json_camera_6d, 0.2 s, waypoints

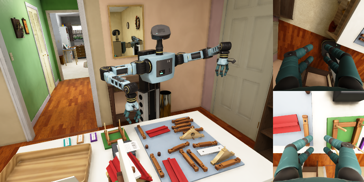R -25 189 1049, 4 93 35, -95 15 -27, 27, tips 19 -22 131, 19 21 131, -19 22 131, -19 -21 131. L 692 -136 1300, 6 93 36, -80 25 -54, 27, tips 19 22 131, 19 -22 131, -19 -22 131, -19 22 131. Base. Camera 674, -5 -93 -36
{"right": {"position": [-0.025, 0.189, 1.049], "rotation": [0.306, 0.324, -0.895, -0.951, 0.147, -0.272], "gripper": 0.027, "thumb": [0.019, -0.022, 0.131], "index": [0.019, 0.021, 0.131], "middle": [-0.019, 0.022, 0.131], "ring": [-0.019, -0.021, 0.131]}, "left": {"position": [0.692, -0.136, 1.300], "rotation": [0.595, 0.255, -0.762, -0.802, 0.254, -0.541], "gripper": 0.027, "thumb": [0.019, 0.022, 0.131], "index": [0.019, -0.022, 0.131], "middle": [-0.019, -0.022, 0.131], "ring": [-0.019, 0.022, 0.131]}, "base": [0.000, 0.000, 0.000]}

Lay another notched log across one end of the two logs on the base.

{"right": {"position": [0.022, 0.221, 1.074], "rotation": [0.289, 0.327, -0.900, -0.956, 0.150, -0.252], "gripper": 0.027, "thumb": [0.019, -0.021, 0.131], "index": [0.019, 0.022, 0.131], "middle": [-0.019, 0.021, 0.131], "ring": [-0.019, -0.021, 0.131]}, "left": {"position": [0.692, -0.136, 1.300], "rotation": [0.595, 0.255, -0.762, -0.802, 0.253, -0.541], "gripper": 0.027, "thumb": [0.019, 0.022, 0.131], "index": [0.019, -0.022, 0.131], "middle": [-0.019, -0.022, 0.131], "ring": [-0.019, 0.022, 0.131]}, "base": [0.000, 0.000, 0.000]}
